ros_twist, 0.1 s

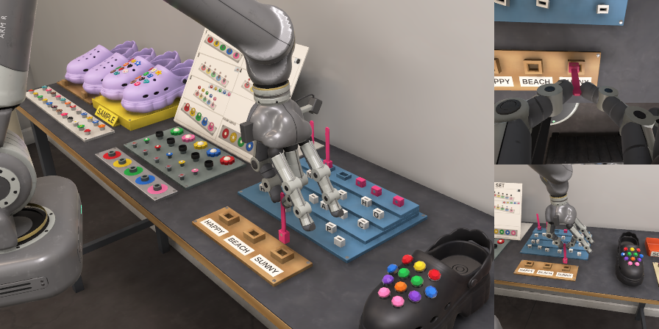R 516 -19 127, 3 -4 -100, 37 -93 5, 6, tips 0 -16 175, 30 106 171, 0 14 177, -30 106 171. Base. Camera 277 -920 666, 18 87 -45, 97 -23 -7

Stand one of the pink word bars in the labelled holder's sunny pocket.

twist: {linear: {x: -0.010, y: -0.018, z: 0.000}, angular: {x: -0.02, y: 0.04, z: 0.01}}
gripper: {position: 0.000}
thumb: {thumb_x: 0.000, thumb_y: 0.000, thumb_z: 0.000}
index: {index_x: 0.000, index_y: 0.000, index_z: 0.000}
middle: {middle_x: 0.000, middle_y: 0.000, middle_z: 0.000}
ring: {ring_x: 0.000, ring_y: 0.000, ring_z: 0.000}
cmd_vel: {linear: {x: 0.000, y: 0.000}, angular: {z: 0.00}}
